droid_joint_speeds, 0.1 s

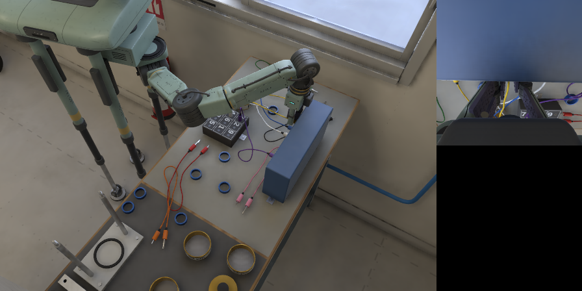R joints 48 107 -75 76 104 -109 46, 783 -77 996, -1 0 -100, -24 -97 0, 12. Torso joints 590. Base. Camera 808 -895 1963, -20 54 -82, 95 31 -3

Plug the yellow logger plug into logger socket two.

[-0.12, -0.01, -0.05, -0.24, -0.08, -0.01, -0.14, 1.00, 0.000, -0.004, 0.001, 0.00]
